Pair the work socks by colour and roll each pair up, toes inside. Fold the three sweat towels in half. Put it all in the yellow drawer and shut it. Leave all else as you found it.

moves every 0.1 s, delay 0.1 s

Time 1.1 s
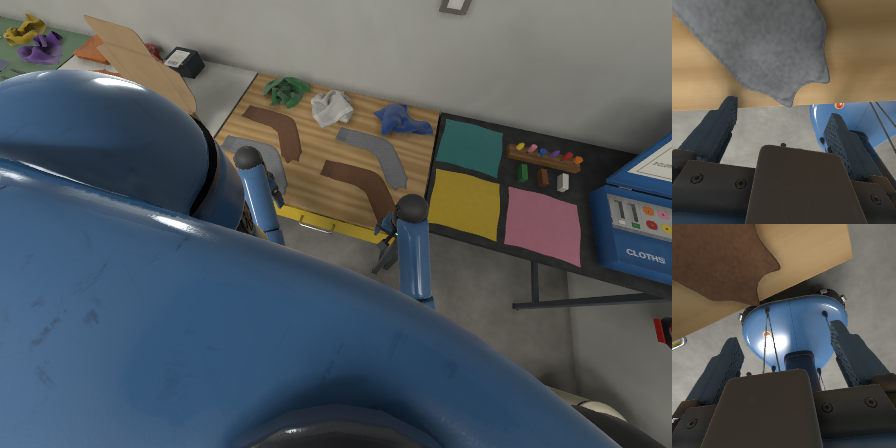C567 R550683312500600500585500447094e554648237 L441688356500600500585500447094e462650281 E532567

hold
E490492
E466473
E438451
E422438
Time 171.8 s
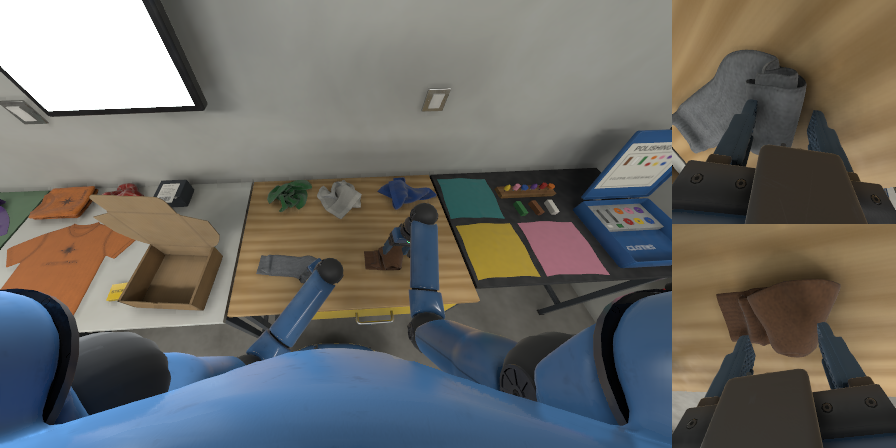C556 R559693348483598499598517506069e560649271 L483706330473591530561540432055e451653249 E500556

hold
hold
hold
L500500500
L500500500500500500491
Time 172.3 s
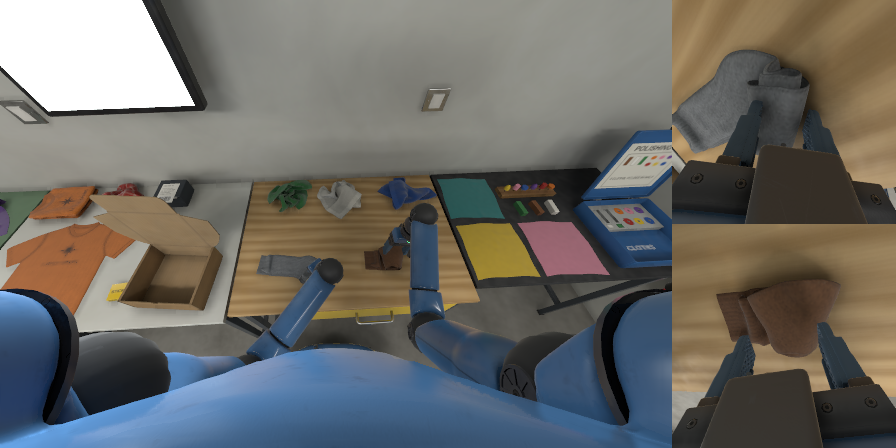C556 R559693348483598499598517506069e560649271 L483706330473591530561541432045e451653249 E500556

hold
L500500500500500500497
hold
L500500499500500500490
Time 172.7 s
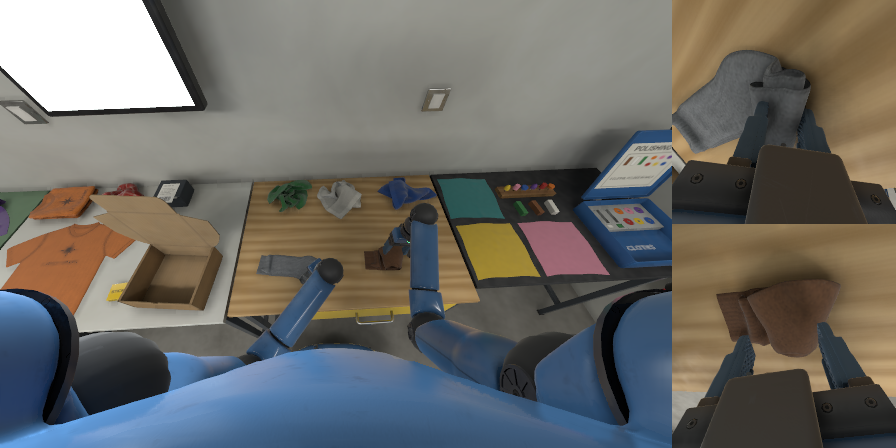C556 R559693348483598499598517506069e560649271 L483706331473591530561541432034e451653249 E500556

L500500499500500500490
L500500500500500500503
hold
L500500500500500500490
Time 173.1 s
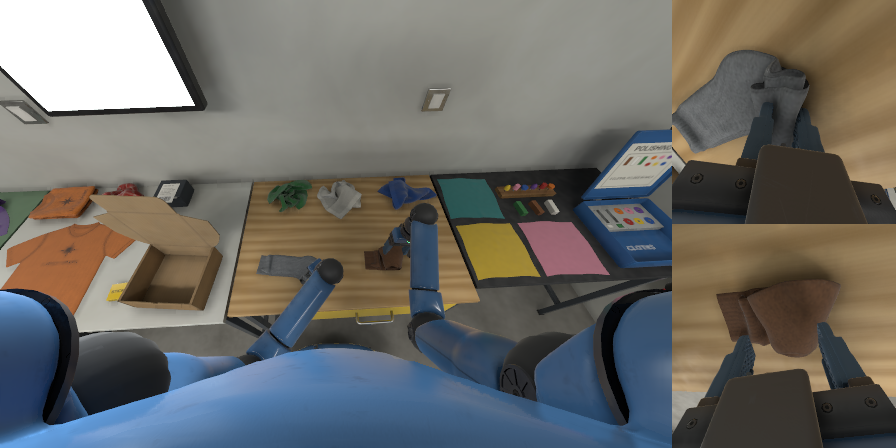C556 R559693348483598499598517506069e560649271 L483706330473591530560541432027e451653249 E500556

L501500499
hold
hold
hold
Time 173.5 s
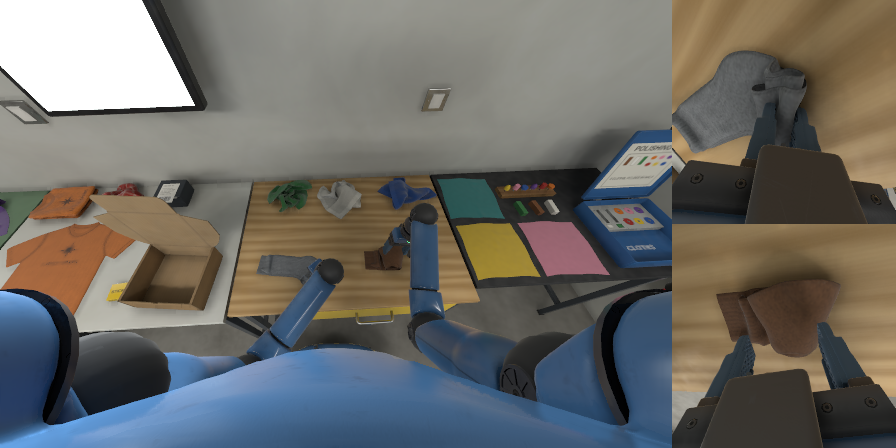C556 R559693348483598499598517506069e560649271 L483706330473591530560541432018e451653249 E500556

hold
L500500500500500500491
hold
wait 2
L500500500500500500494
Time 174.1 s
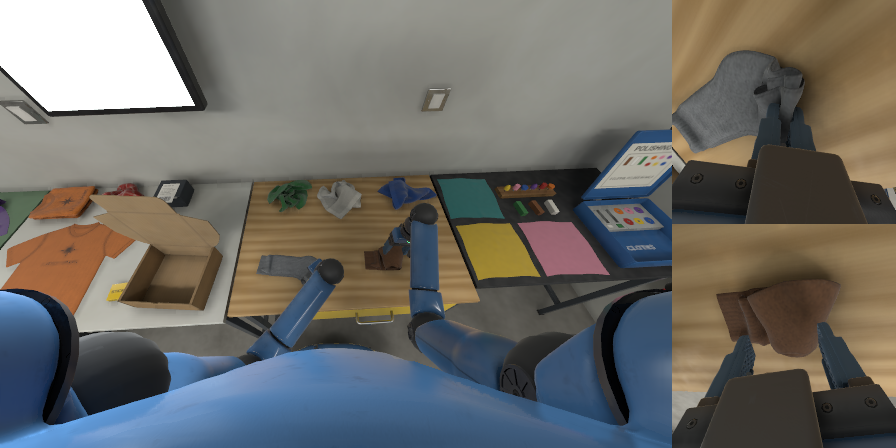C556 R559693348483598499598517506069e560649271 L483706330473591530560541432012e451653249 E500556

hold
L500500500500500500495
L500501500500500500495
L500501500500500500495
hold
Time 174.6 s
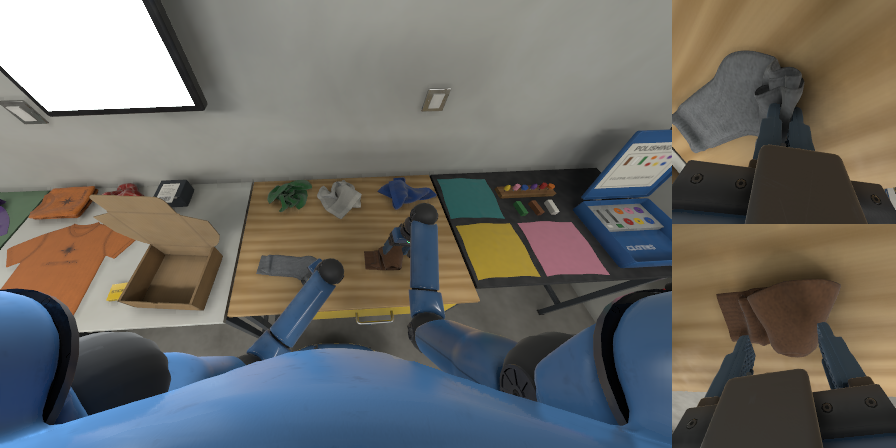C556 R559693348483598499598517506069e560649271 L483707330472591530560541432011e451653249 E500556

hold
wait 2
L500497500497500497500
L499494500495500494500
L498491501492500491500
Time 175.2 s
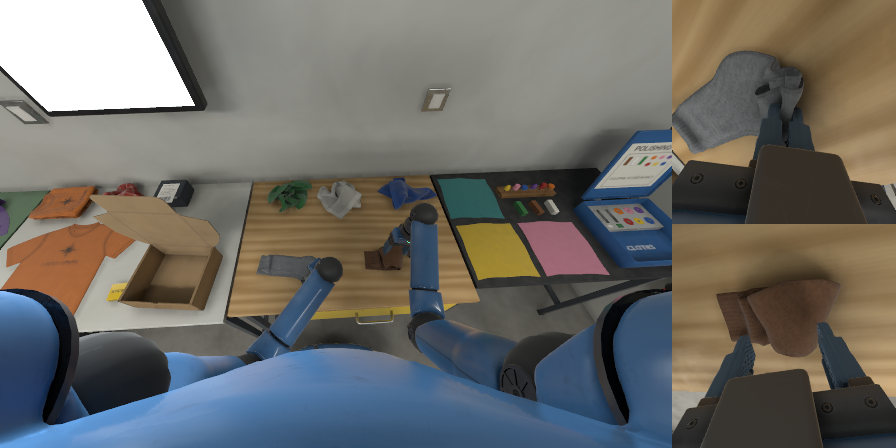C556 R559693348483598499598517506069e560649271 L483706330475593528561537430010e451653249 E500556

L498489501490500489500
L498489501489499488500
L498491502489499488500
L497493502490498488500
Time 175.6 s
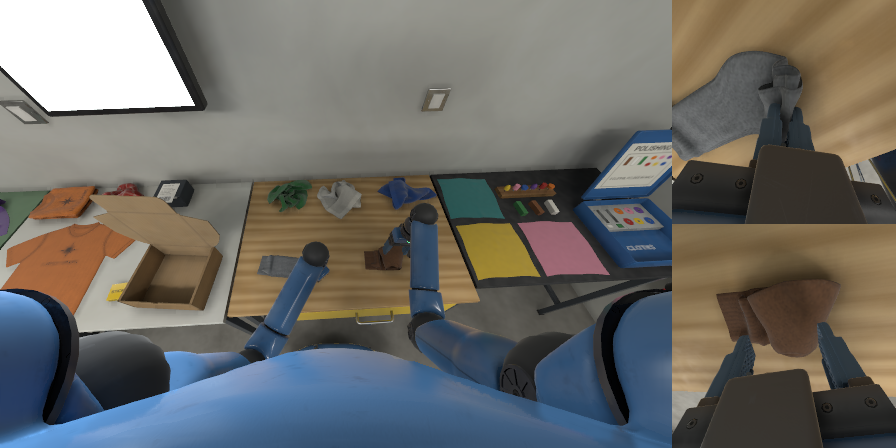C556 R559693348483598499598517506069e560649271 L482701331491599513567515427010e452653251 E500556

L497495502490497488500
L496497503491496488500
L495498504491495488500
L494497504491495487500
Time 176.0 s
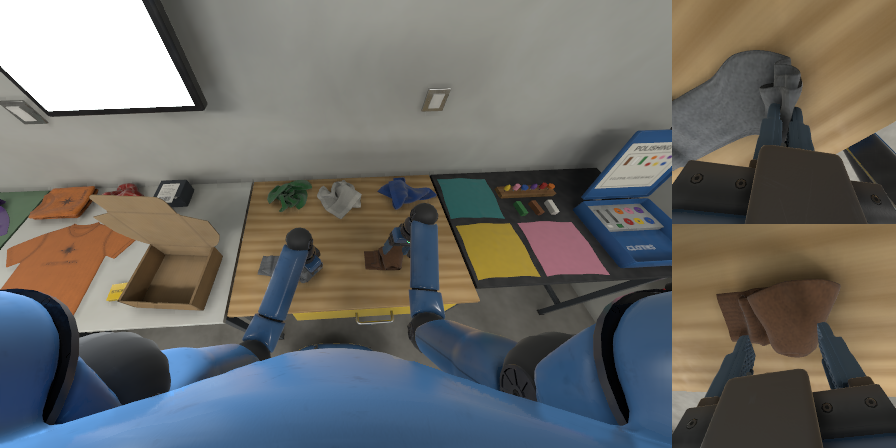C556 R559693348483598499598517506069e560649271 L481700332510600499571492430010e452653256 E500556

L494497504491494487500
L494498504491494488500
L494498504491494488500
L494498504492494488500
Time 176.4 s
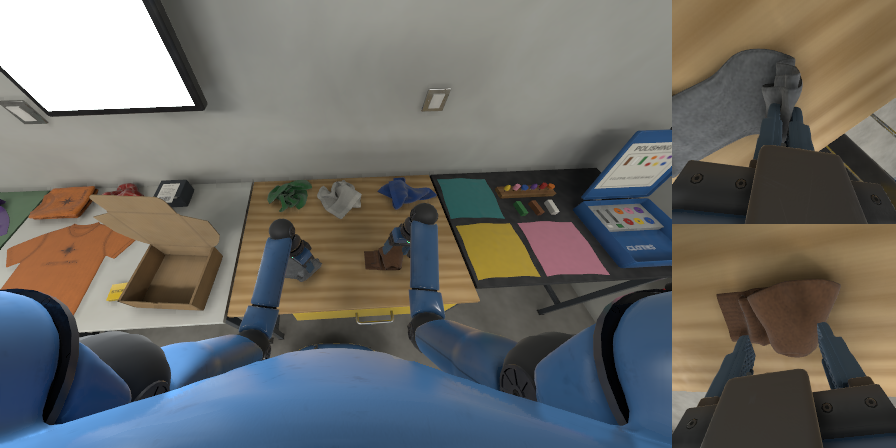C556 R559693348483598499598517506069e560649271 L478699334529595486573469439010e451652262 E500556

L494499503492493487500
L494500503493492487500
L493501504494492488500
L494503504494492488500
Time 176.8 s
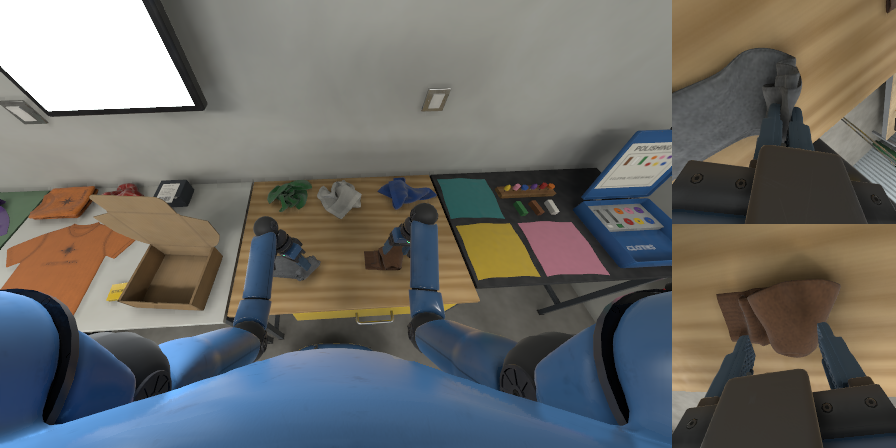C556 R559693348483598499598517506069e560649271 L475699336551584480570446453010e448651268 E500556

L494504504493492487500
L494504504493492487500
L494505503494492488500
L494506503494492488500
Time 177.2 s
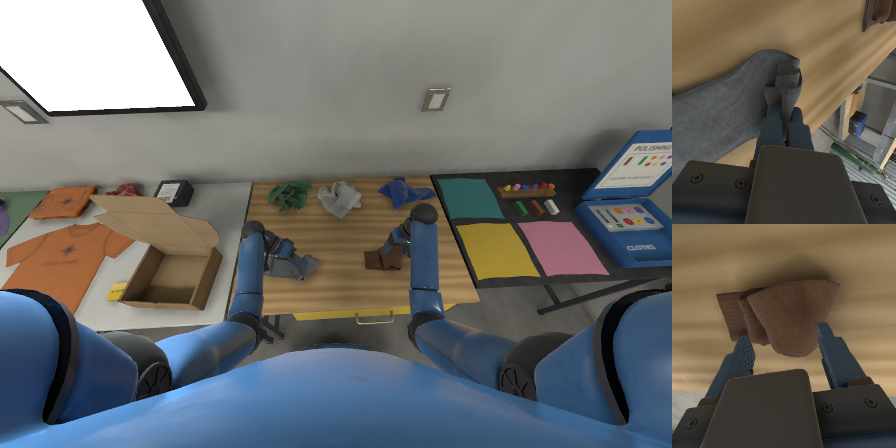C556 R559693348483598499598517506069e560649271 L473700337567571479564431466010e445650270 E500556

L495507503494493487500
L496507502495495489500
L497505502497497493500
L499503501499498497500
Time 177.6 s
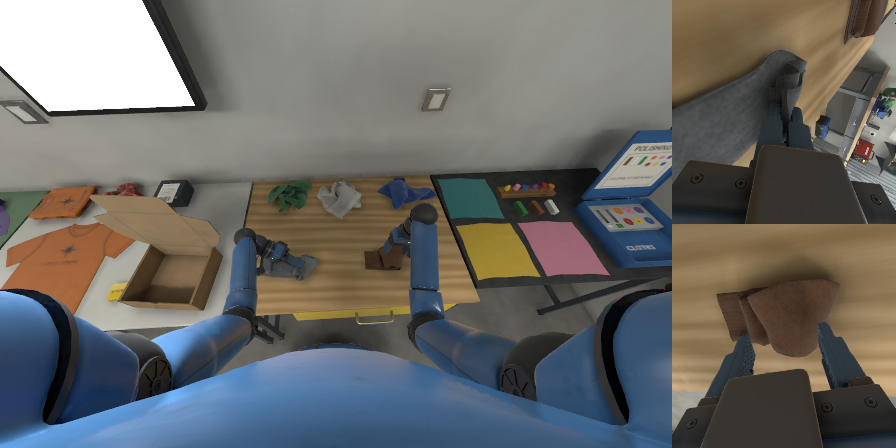C556 R559693348483598499598517506069e560649271 L471703339580557481553418478010e442648275 E500556

hold
hold
hold
hold
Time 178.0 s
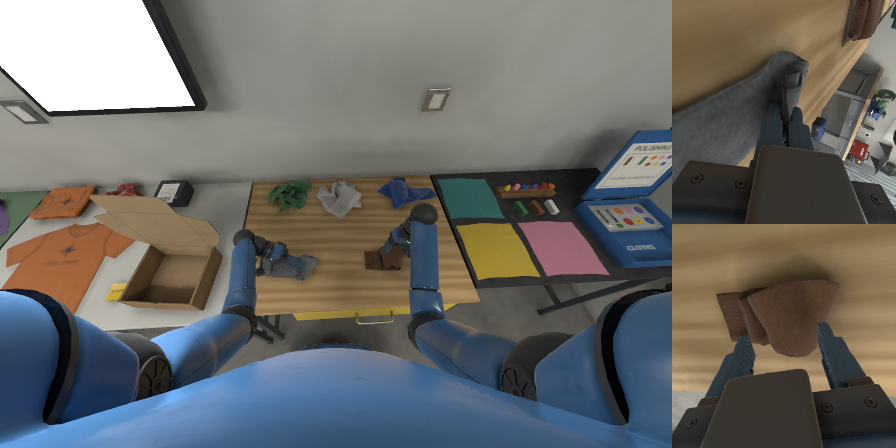C556 R559693348483598499598517506069e560649271 L470704339581556482552417479010e441648275 E500556

L501497499499500500510
L503495499499500500518
L504495499
L502495499501500500500
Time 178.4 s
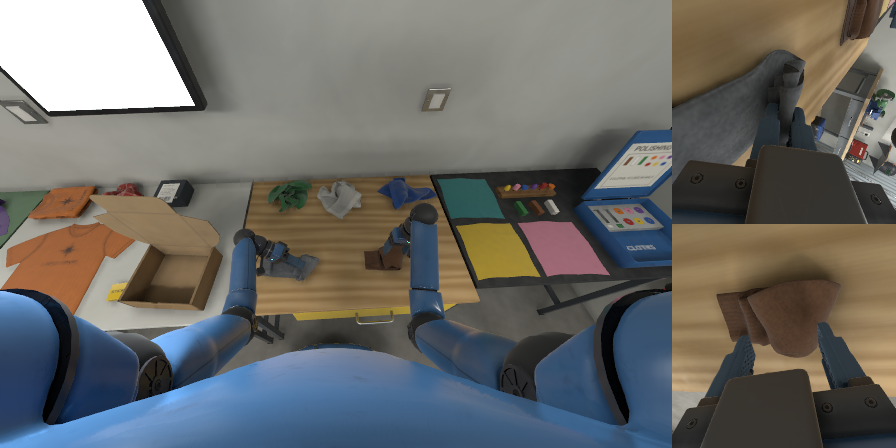C556 R559693348483598499598517506069e560649271 L471703338581556481552417479021e442648275 E500556

L494495502502500503500
L486495505504499506500
L484494506505499510500
L487492505506499513507
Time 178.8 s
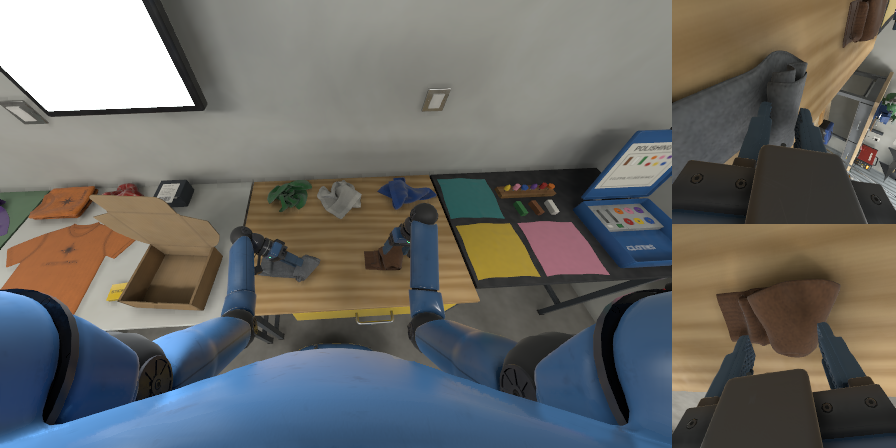C556 R559693348483598499598517506069e560649271 L468700340577562485558422476028e442649273 E500556

L494490503507500515500
L500490500506501516511
L503490498506501516500
L505491498506501516505
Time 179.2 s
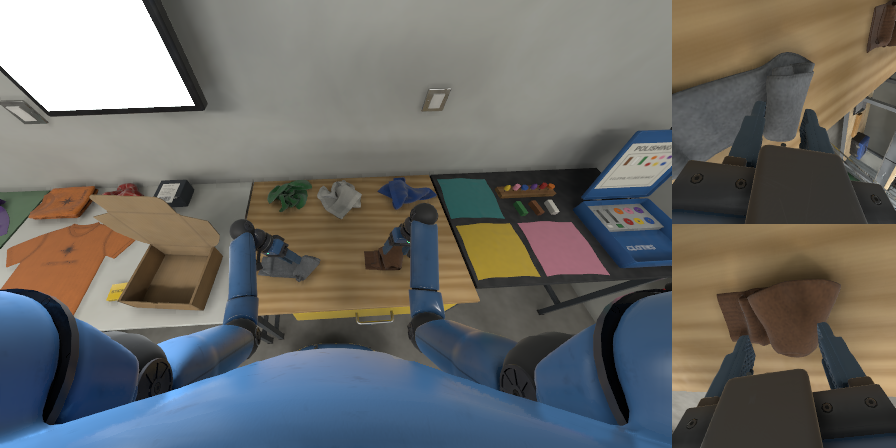C556 R559693348483598499598517506069e560649271 L465696341560579491574440469039e444650268 E500556

L505493498505502516500
L505495498505502516504
L505498498505501516500
L505500498504501516504
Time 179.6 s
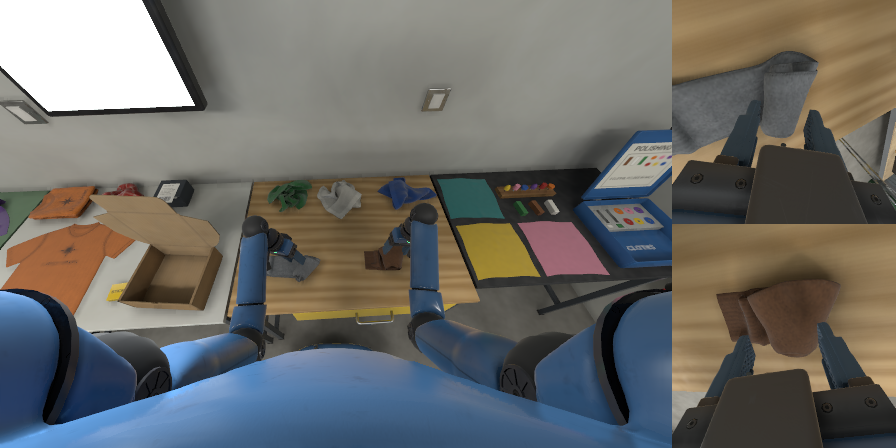C556 R559693348483598499598517506069e560649271 L468693340538592498585464463048e448652263 E500556

L505501498503501516500
L505501497502501516504
L505501497502501517500
L506501498503501517505
